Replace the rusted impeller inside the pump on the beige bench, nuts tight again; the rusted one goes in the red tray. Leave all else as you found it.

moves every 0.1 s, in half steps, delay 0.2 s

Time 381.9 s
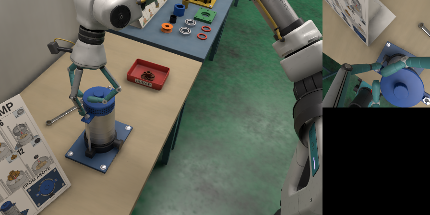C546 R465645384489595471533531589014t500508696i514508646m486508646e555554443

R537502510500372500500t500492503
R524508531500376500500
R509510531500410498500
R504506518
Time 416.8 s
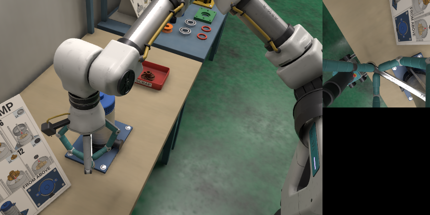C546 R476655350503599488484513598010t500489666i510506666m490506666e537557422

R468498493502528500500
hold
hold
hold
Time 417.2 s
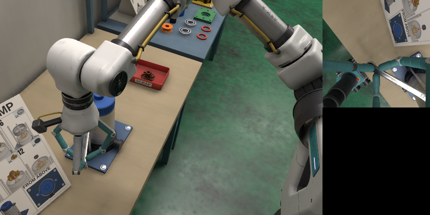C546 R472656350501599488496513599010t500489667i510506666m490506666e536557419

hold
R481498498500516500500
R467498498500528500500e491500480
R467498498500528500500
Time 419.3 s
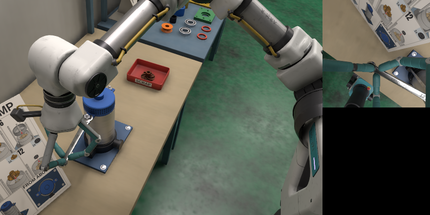C546 R461655350497599488525512596010t500489666i510506666m490506666e533557413

R477498506500520500500
R486498503502512500500
hold
hold
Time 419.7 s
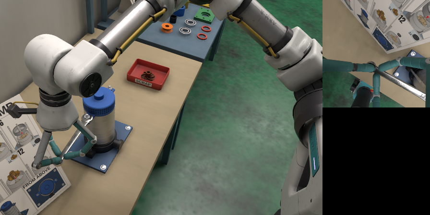C546 R458656351496599488534513593010t500489666i510506666m490506666e533558413

hold
R488498503500510500500
R479498505500518500500
R481498507500518500500
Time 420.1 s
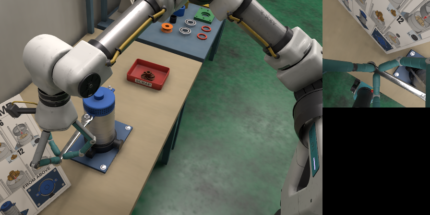C546 R458656351496599488535512593010t500489666i510506666m490506666e532558412

R488498503
Rm512497493
hold
hold
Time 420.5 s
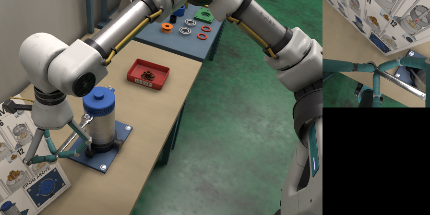C546 R455656352495599488543513590010t500489666i510506666m490506666e532558411

R509498496502490500500e498502499
R519498491502482500500e500500502
R520496489501482498500e503500503
R515496486e498504499
R505496486500498498500e497504495
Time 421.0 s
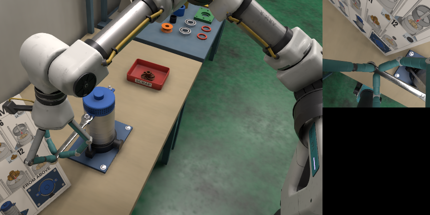C546 R456656352495599489539512591010t500489666i510506666m490506666e532557411

R498498484
R495496481500504500500
R496494476m512498493
R497488472
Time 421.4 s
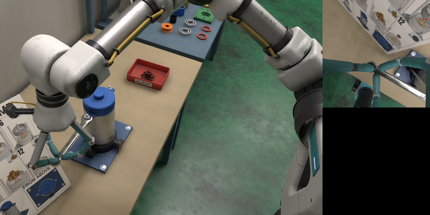C546 R457655350496599488536512593011t500489667i510506666m490506666e532557411

R499484471
R499486480
R501490487
hold
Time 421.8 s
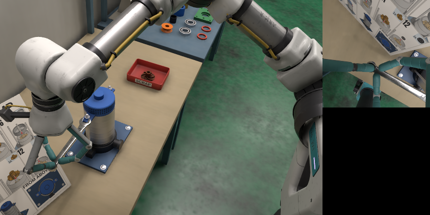C546 R457654346496599488537512592011t500489667i510506666m490507666e531557408

hold
hold
R510498498498494500500
R519496495496486501500
R537496493496472501500
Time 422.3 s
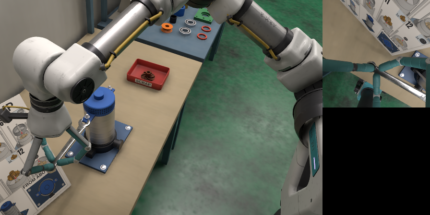C546 R457653345496599488537512592011t500489667i510506666m490507666e531557407

R555496491496460501500
R578498490498446500500i488498494e518496541
R594498496500434500500e521496546
R604498506500426500500e525498554
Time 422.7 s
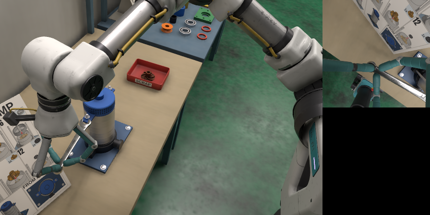C546 R461653344497599486525515596011t500489667i510506666m490507666e532557411

R608498515500422500500
R605498528500422500500m511498494
R599496536501424498500
R587498539501432498500
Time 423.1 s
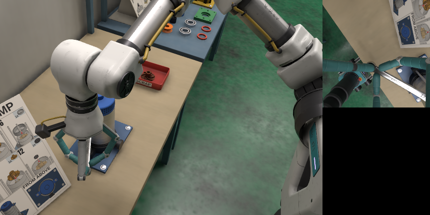C546 R478653345502599485486515598011t500489667i510506667m490507666e537556420

R571498539501440498500i489498494
R549500534501456498500e519512539
R531500526500470500500e515508527
R516500515500482500500
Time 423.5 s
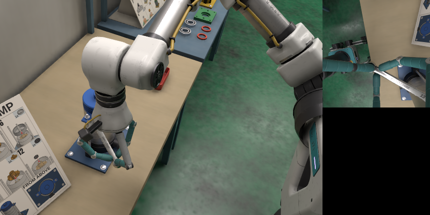C546 R493653352508599487448515584011t500489667i510506667m490507666e542558430

hold
hold
R501498498502500500500
hold
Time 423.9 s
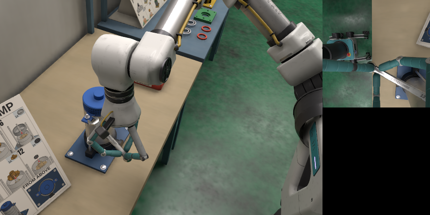C546 R497653356510599488437515576011t500489667i510506667m490507666e544558434

hold
R500502498t500501500
R498504500
R493504504500502502500
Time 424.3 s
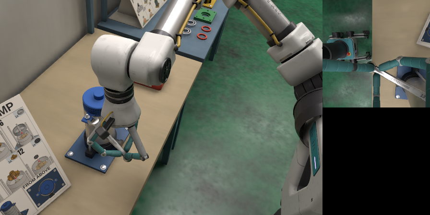C546 R497654356510599489437515576011t500489667i510506667m490507666e544558434

R486502510
R485500514500498502500
R487500515502496500500
R485500508502500500500
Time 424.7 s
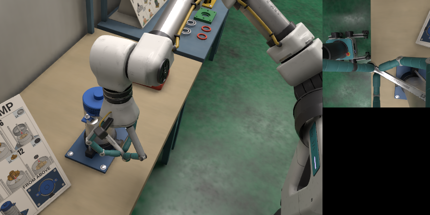C546 R496654356510599489437515577011t500489667i511506667m490507666e544559434

R484500500502508500500
R489500496500506500500
R498500499500500500500
hold
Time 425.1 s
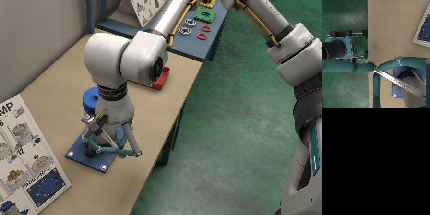C546 R493655358510599489438514577011t500489667i510506667m490507666e543560434

hold
hold
hold
hold
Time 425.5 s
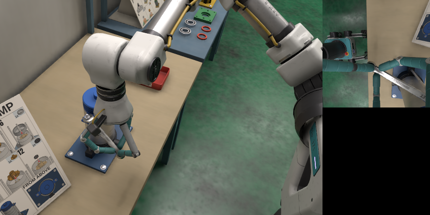C546 R492655358510599489438515577011t500489667i510506667m490507666e543560434

R487498487500516502500
R474500477500530502500
R474500477500528500500
R482500484500518500500
hold
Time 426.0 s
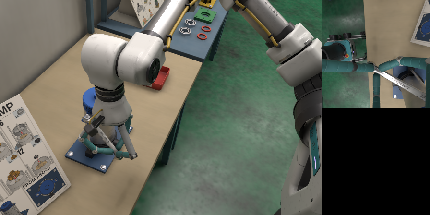C546 R491655357509599489443514581011t500489667i510506667m490506666e542560433

hold
hold
hold
R488496491500512500500e495494487
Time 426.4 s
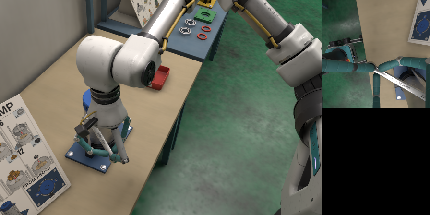C546 R489655356508599488450514585011t500489667i510506666m490507666e541560431

R478496485500520500500m511498495
R477496483500520500500t500501499
hold
R492498494
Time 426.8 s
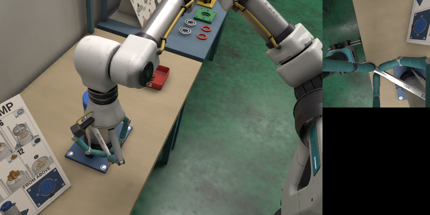C546 R487655354507599487455515588011t500489667i510506667m490507666e541559430

hold
Rm512498494
Rt500502499i489498493
R492498494502506500500
R481498488502518500500i488498493
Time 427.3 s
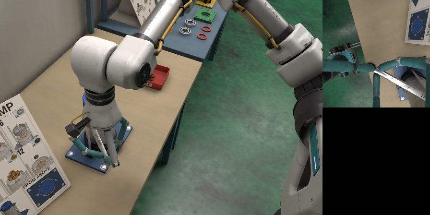C546 R485655354507599487459515590011t500489666i510506666m490507666e540559428

R474498486500522500500t500499501i492499496m508499496
Rt500498501i496500498m505499498
hold
Rt500499500i495499497m507498497
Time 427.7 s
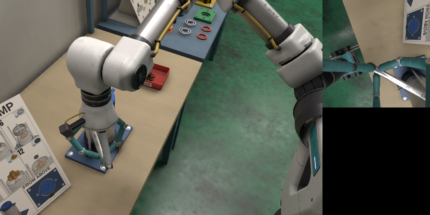C546 R483655352505599487466514593011t500489666i510506667m489507666e539558427

Rt500501499i494499496m508498496
Ri493498496
R497498495502502500500t500502499m509498495
R486498491502512500500t500503499i492498495m510497495
R474498488500520500500i491498495m511497495
R475498490500520500500t500504498i490497494m512497494
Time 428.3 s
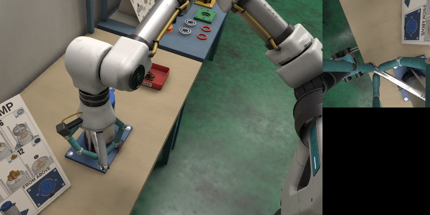C546 R482655352505599486469514594011t500488666i510506667m489506666e539558426

R484498492m512496494
Rt500504498i489496494
Rt500505498i488496493m513496493
hold
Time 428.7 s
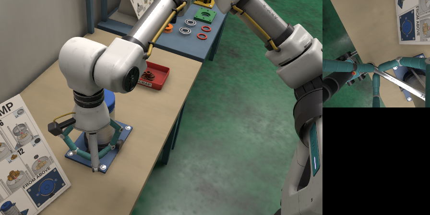C546 R479655351504599486478514597010t500489666i510506666m489506666e538558424

Rt500504498
R490498494500506500500
R478498493500516500500t500503499i489497493
R473498490500520500500
R480498492500516500500
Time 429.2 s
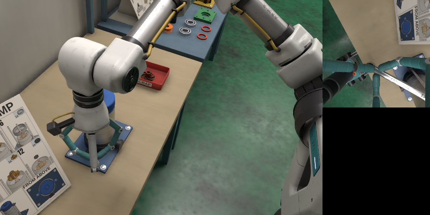C546 R478655351504599486479514597010t500490665i510506666m489506666e537558424

R488498495
Rt500499501i493498496m509498496
Rt500498502i496500498m505500498
hold
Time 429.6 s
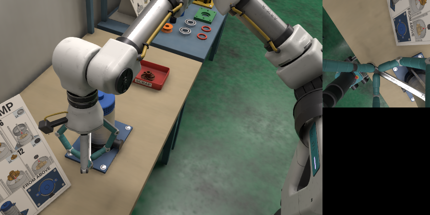C546 R475655350502599486488514598010t500490666i510506666m489506666e536558422

R497498497500502500500i495499497m507499497
R485498495500512500500t500500499i495499496m508498496
R474498494500520500500t500501500i494498496m509498496e492500485
R474498494502518500500t500502499i493498495m510497495e492500483
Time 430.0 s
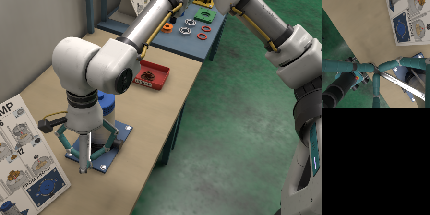C546 R475655350502599486489515598011t500489667i510506667m489507667e536558422

Ri492498495e492500485
Rt500503498m511497494
R497498497500502500500i491497494m512496494
Rt500504498i490497493m513496493
